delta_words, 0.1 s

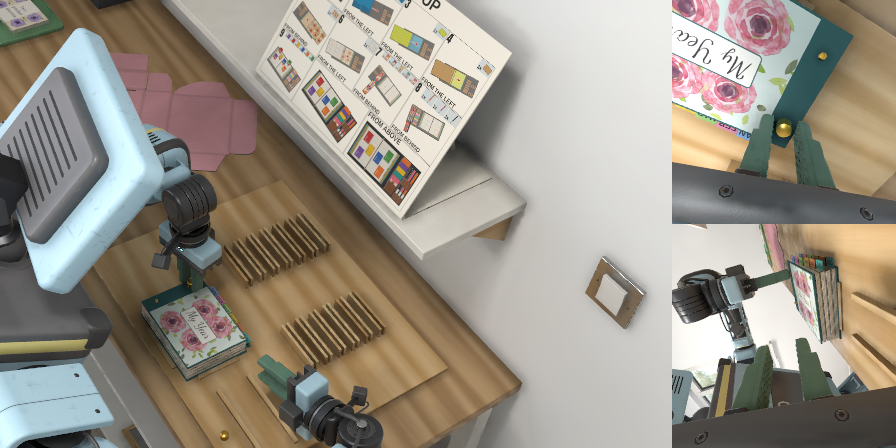R 19 1266 877, -69 15 71, 9 99 -13, 24. L -128 1316 1097, 0 100 1, -75 0 66, 21. Base. Camera 1380, 7 72 69, 99 -10 0

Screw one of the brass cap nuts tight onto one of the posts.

R right 0 L ccw 28
